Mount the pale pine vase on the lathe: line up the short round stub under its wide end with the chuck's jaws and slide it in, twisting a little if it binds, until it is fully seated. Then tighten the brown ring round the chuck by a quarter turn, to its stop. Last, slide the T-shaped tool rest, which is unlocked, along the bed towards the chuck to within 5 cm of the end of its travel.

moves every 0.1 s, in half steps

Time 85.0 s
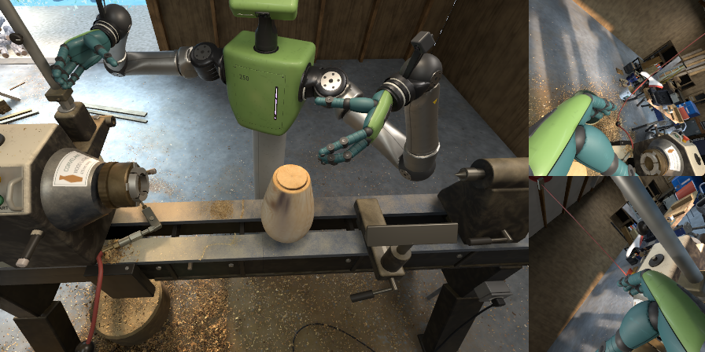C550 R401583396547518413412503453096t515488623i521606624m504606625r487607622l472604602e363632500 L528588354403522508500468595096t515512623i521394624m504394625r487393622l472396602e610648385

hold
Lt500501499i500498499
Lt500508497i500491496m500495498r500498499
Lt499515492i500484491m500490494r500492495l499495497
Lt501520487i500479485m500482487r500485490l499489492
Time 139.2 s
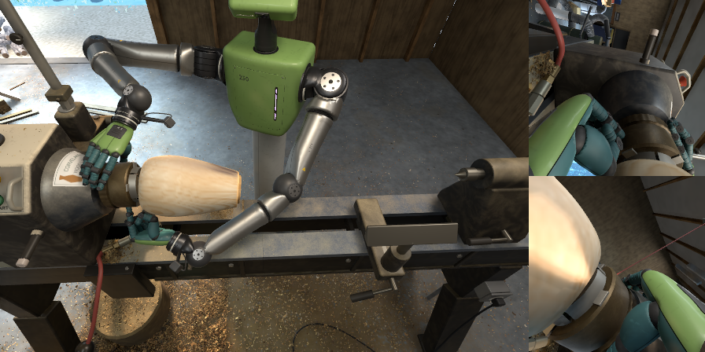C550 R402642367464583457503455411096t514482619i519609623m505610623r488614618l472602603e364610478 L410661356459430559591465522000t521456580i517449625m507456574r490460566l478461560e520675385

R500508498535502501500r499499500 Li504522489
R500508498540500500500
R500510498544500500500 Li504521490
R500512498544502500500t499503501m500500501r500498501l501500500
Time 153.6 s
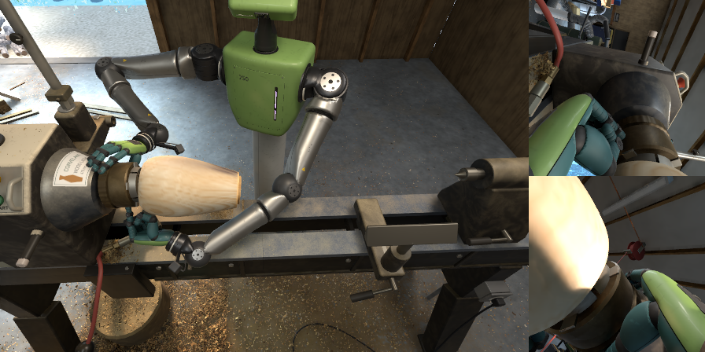C550 R401646369465534413501407463096t515483620i521613620m504614620r488616616l472605602e362631484 L410661355459430558591465522000t521456580i517451625m507456574r490460566l478461560e519675385

R500502498
Rt502524505i500484505
R499504496 Li505525487
Rt502527505i500483505m500493501r500498501l500498501
R499504494 Li505525486
Rt503529505i500482505r500497501 Li505526486
Rt501533505m500492502l500501499
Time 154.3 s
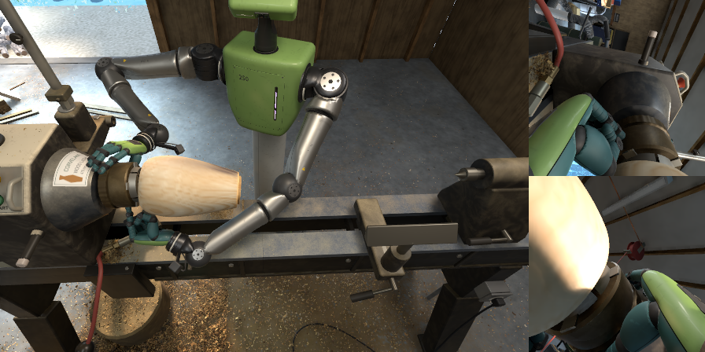C550 R401646369465534413501407463096t514483620i521612621m504613620r488615616l472604602e362631484 L410661355459430558591465522000t521456580i517451625m507456574r490460566l478461560e519675385

hold
Li505526486
R497504494504500499500
R497502494510500501500t502534505i500481506
R499498494518500499500
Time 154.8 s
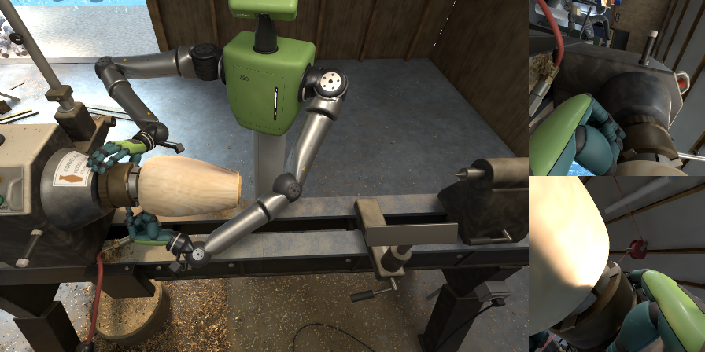C550 R401646369464538415502409459096t514484621i520613620m504614620r487616616l473604602e362630484 L410661355459430558591465522000t521456580i517451625m507456574r490460566l478461560e519675385

R499498492528500500500
R497496492534500499500 Li506527485
R497496490540500498500
R497498490542500498500e501458492
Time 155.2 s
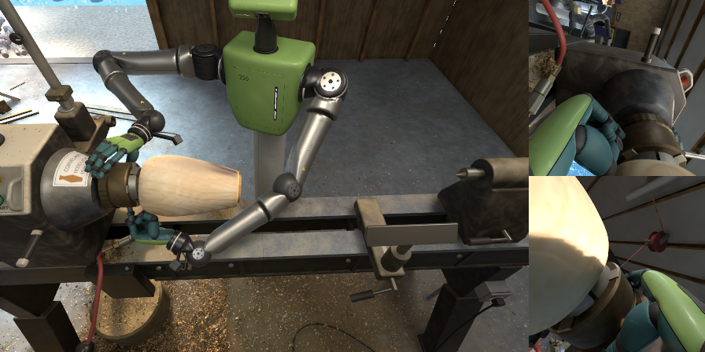C550 R401645368464555425503420440096t514484621i519612621m506612621r488616616l473604602e362625486 L410662356459430559591464522000t521456580i517451625m507456574r490460566l478461560e519675386

R499500490544500498500e502454486
R499500490544500496500e503456481
R499502490544500496500e507454477
R499504492542502496500t502533504i503482505m497493502l498500501 L492440529
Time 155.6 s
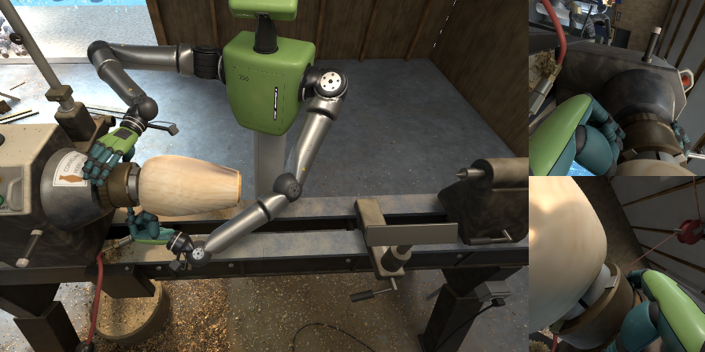C550 R401644368463571440504436423096t514484621i519612621m505613621r488617615l474605601e363616483 L410662357459431559591464521000t521456580i517451625m507456574r490460566l478461560e519675386

R499506494538502496500
R499508496532502495500i503483505l498497502 Li506528485
R500510498
R500510500512502496500
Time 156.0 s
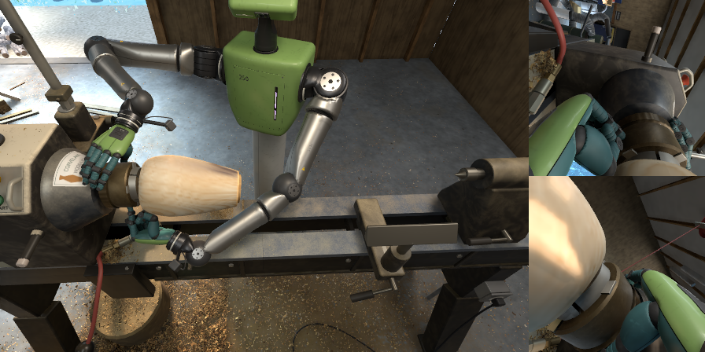C550 R401643367463579451504449414096t514485621i519612621m505615620r488618615l472607601e364611480 L410662357459431559591464521000t521456580i517452625m507456574r490460566l478461560e519675386

Li506527485
hold
R500512498514502496500 Li506526486
R499510496522502497500t502532504i504483505m497490502l500496503 Li505525486
R499510496530504496500 Li505525487
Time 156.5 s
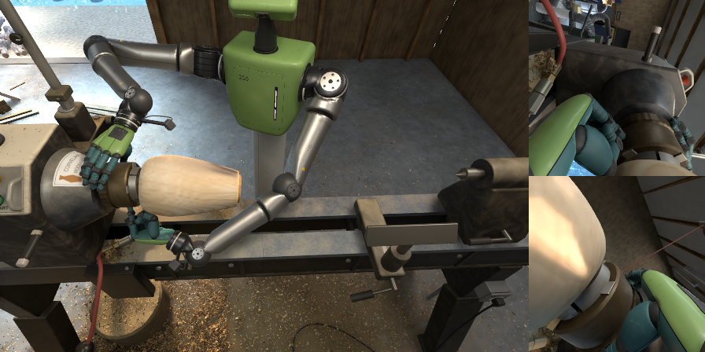C550 R401643367463580453505452413096t514485621i519612621m505615620r488618615l472607601e364610479 L410662357459431559591464521000t521456580i517452625m507456574r490460566l478461560e519675386

R501510494538504496500
R499512492542502496500t501530504i501483505m500491502r500497501l500498501
R499514492544502496500 L492440527i505526486
R499514496542504496500e520462457
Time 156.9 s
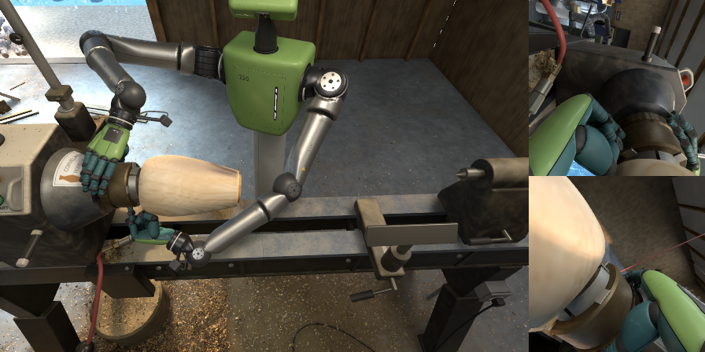C550 R401643366462589473505473404096t514485621i518612621m505612621r488619614l473607600e367604473 L410662357459431559591464521000t521456580i517451625m507456574r490460566l478461560e519675386

R500514498532504495500e517470465 Li505525487
R498516500524504497500t502531504i503482505m498497501l498497502
R498516502522504497500
R498516502522504497500 Li505524487
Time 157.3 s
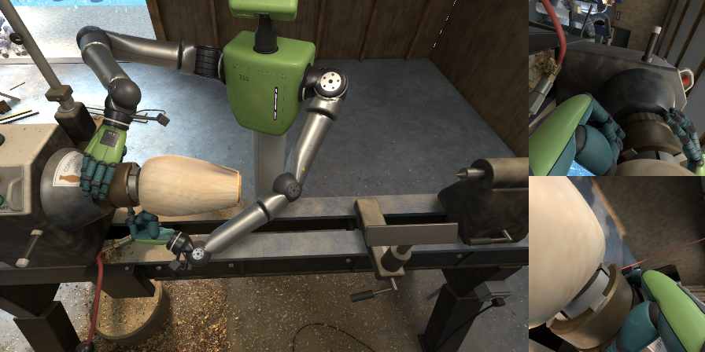C550 R401642365461591485505486401096t514485621i518612621m505611621r488619614l473607600e369599469 L410662357459431559591464521000t521456580i517451625m507456574r490460566l478461560e519675386

R498516502521504495500t502527504i503484505m498498501
R498518502521504495500t502521504i503486504m498500500r500496502
R498520502522504497500t501519504i502488504m499498501r500498501l499498502 Li505525487
R497520505520504497500t501512503i503492503m500499500r500499501 Li505526486
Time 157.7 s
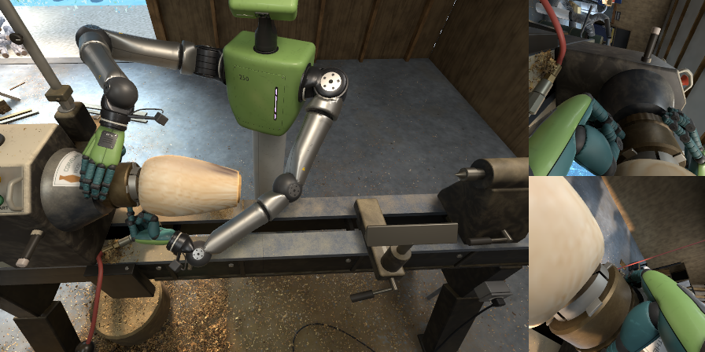C550 R401642365461592492505494400096t514486621i518612621m504611621r488620614l473608600e371597466 L410662356459431559591464521000t521456580i517450625m507456574r490460566l478461560e519675385

R497520505520504497500t501506502i503494503m500501500r500499500
R497516507520504497500 Li505526486
R497512507518504497500i501493502m500501500 Li506527486
R497510507518504497500t501507502i500494502r499499501
